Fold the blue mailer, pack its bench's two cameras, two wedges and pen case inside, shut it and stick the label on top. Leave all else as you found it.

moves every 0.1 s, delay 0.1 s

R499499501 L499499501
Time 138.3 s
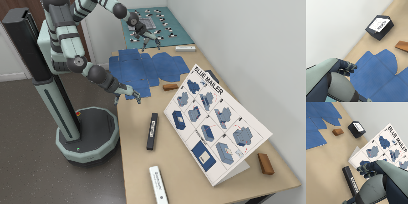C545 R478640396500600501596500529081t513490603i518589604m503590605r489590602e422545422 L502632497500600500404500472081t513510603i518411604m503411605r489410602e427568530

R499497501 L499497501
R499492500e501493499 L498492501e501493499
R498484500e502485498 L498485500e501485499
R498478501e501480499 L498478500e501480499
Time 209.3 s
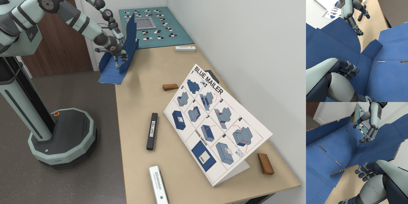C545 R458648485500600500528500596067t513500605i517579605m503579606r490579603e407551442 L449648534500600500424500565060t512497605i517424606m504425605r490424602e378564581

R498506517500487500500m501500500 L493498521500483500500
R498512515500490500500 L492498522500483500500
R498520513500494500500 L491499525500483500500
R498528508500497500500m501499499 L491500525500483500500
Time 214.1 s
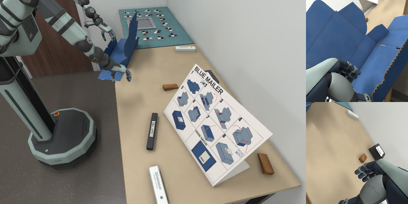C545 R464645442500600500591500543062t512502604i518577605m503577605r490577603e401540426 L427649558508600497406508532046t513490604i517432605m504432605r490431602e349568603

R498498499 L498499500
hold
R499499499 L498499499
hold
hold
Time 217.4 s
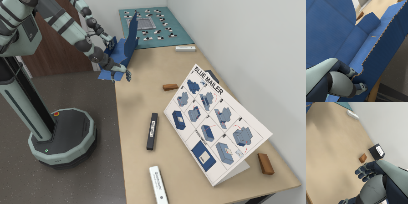C545 R464645442500600500590500543062t512502604i518577605m503577605r490577603e401540426 L426665557509600498405509530000t513469605i518456606m503458605r490458602e355575602

L500499487500498500500t504467480r501506497
L501499475500495500500t504467480i498524488m501509495r502507496
L501499470500494500500i498524487e523501487
L501498469500495500500r501505498e523501486
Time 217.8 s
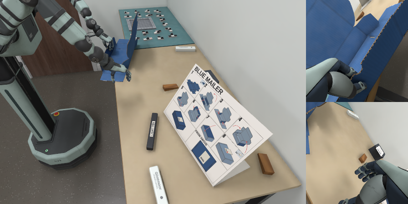C545 R464645442500600500590500543062t512502604i518577605m503577605r490577603e401540426 L427666550509600498404509526000t514467604i518456606m502459604r490462602e362575598

L500499470500495500500r500503498
L501499470500495500500
L501499470500495500500
L501499470501494500500
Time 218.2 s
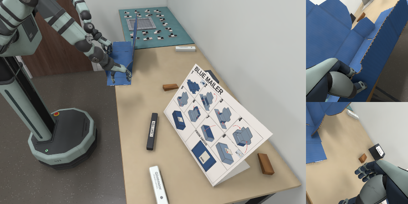C545 R464645442500600500590500543062t512502604i518577605m503577605r490577603e401540426 L427665538509600498402509519000t515467604i518457606m502460604r490463601e370574592

L500500470501494500500
L500499470500495500500
L501499471500495500500
L501499471500495500500e523504467
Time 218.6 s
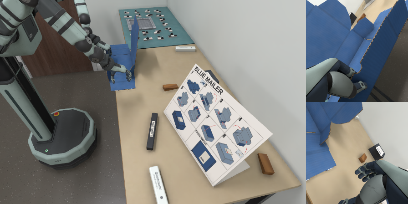C545 R464645442500600500590500543062t512502604i518577605m503577605r490577603e401540426 L428665525509600499401509511000t515467604i518456606m502460604r490463601e382573580

L500499470500495500500t502467480i497525486m502506497r501501500e521506466
L500499470500494500500e520505462
L501499470500494500500e518504460
L500499472500495500500e514507465
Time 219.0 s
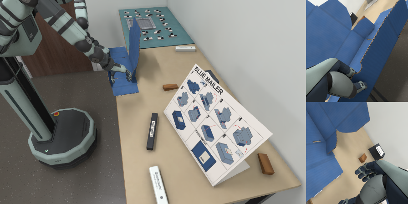C545 R464645442500600500590500543062t512502604i518577605m503577605r490577603e401540426 L428665512509600499400509503000t515467604i518456606m504459604r490463601e391575565

L499499483
hold
L499499501
hold
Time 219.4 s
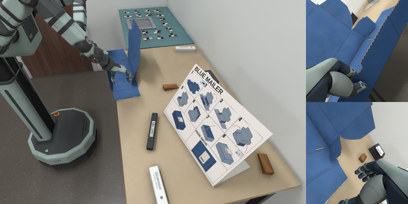C545 R464645442500600500590500543062t512502604i518577605m503577605r490577603e401540426 L429665504509600500400509498000t515467604i518457606m505459604r490462602e395577555

hold
hold
hold
L499499501t501467480i497525486
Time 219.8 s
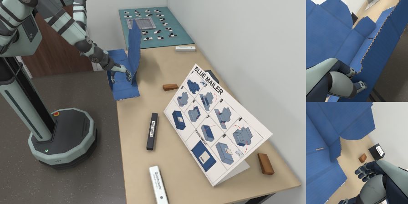C545 R464645442500600500590500543062t512502604i518577605m503577605r490577603e401540426 L429665505509600500400509498000t515467604i518457606m505459604r490462602e395577555

hold
L499500501
hold
hold
L499499501500502500500
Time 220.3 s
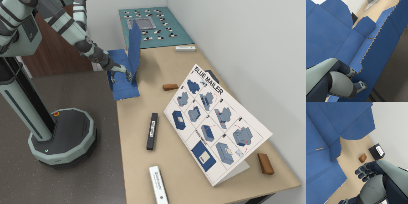C545 R464645442500600500590500543062t512502604i518577605m503577605r490577603e401540426 L429665505509600500400509498000t515467604i518457606m505459604r490462602e395577556

L498499502500505500500
L498499503500506500500
L498499503500506500500t500474486i498520490m500505497
Lt499491496i499507497m500502499r500501500
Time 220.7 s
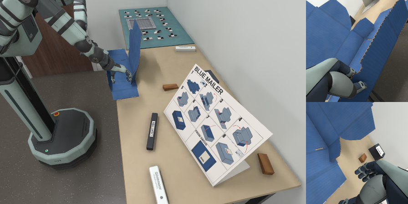C545 R464645442500600500590500543062t512502604i518577605m503577605r490577603e401540426 L429665506509600500401509505000t515467604i518456606m505459604r490463602e394576559

Lt500501500i500499500m500499500r500499500
hold
Li500499500m500499500r500498500
Lt500500499m500499500r500498500
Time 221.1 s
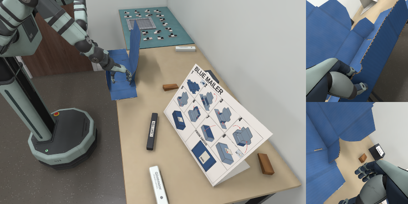C545 R464645442500600500590500543062t512502604i518577605m503577605r490577603e401540426 L429665506509600499401509507001t515469604i518454606m505458605r490462602e393576560

Lt500502500i500497500m500497500r500496500
Lt499506500i500489500m500492500r500490501
Lt498511500i500488499m500488501r500487501
Lt498511500i500489499m499487501r500486501
Lt499511500i500491499m499487500r500486500
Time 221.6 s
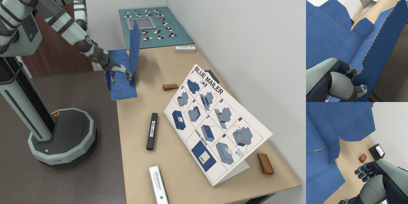C545 R464645442500600500590500543062t512502604i518577605m503577605r490577603e401540426 L429665506509600499401509507013t514475604i517446606m505451605r490453602e393576560

Lt499506500i500494500m499491500r499489500
hold
hold
L499497500
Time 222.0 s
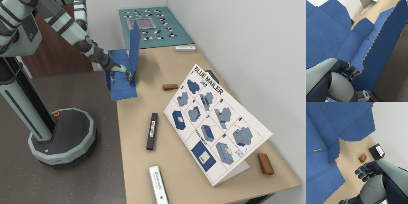C545 R464645442500600500590500543062t512502604i518577605m503577605r490577603e401540426 L429665506509600499401509507034t513484604i517438605m504438605r490438602e393576560

L499484500r500499500
L498469500
L498463500t500499500
L498465500
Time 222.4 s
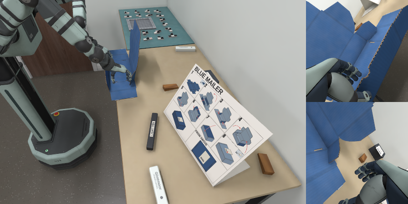C545 R464645442500600500590500543062t512502604i518577605m503577605r490577603e401540426 L429658506509600499401509507034t513485604i517437605m504438605r489437603e392570560

L499478500
hold
hold
hold
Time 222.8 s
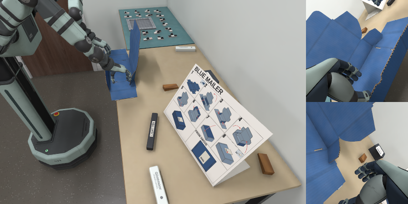C545 R464645442500600500590500543062t512502604i518577605m503577605r490577603e401540426 L429649506509600499401509507034t513484604i517437605m504438605r489437603e390563561

L499498522500498500500t500501500i500499500m500499500r500499500e492503521
L499496543500495499500e482503540
L498496552500494498500e476502544
L499496552500494498500e472502543
